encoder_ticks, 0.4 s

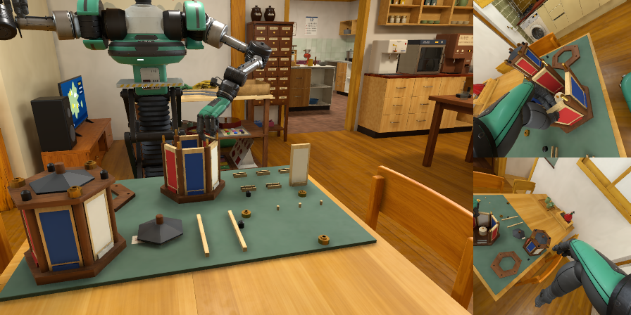R joints 79 72 -40 109 89 -91 14, 443 -303 558, 0 1 -100, 94 35 1, 96, tips 15 -12 123, 21 106 124, 4 106 125, -13 107 122, -28 104 102. L joints 46 57 -62 96 87 -51 -37, 468 191 179, -1 1 -100, -46 89 1, 7, tips 16 -39 124, 22 -61 124, 4 -61 123, -10 -40 66, -21 -39 60. Torso joints 369. Base. Camera 1469 52 468, -92 21 -34, 23 97 0
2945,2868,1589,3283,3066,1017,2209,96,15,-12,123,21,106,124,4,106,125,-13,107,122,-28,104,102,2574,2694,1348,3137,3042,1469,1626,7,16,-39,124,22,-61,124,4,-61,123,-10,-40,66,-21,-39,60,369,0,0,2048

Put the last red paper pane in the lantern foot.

2945,2867,1588,3282,3065,1017,2209,96,15,-12,123,21,106,124,4,106,125,-13,107,122,-28,104,102,2572,2692,1347,3134,3041,1472,1623,6,17,-39,124,22,-61,124,4,-61,123,-10,-40,66,-21,-39,59,369,0,0,2048
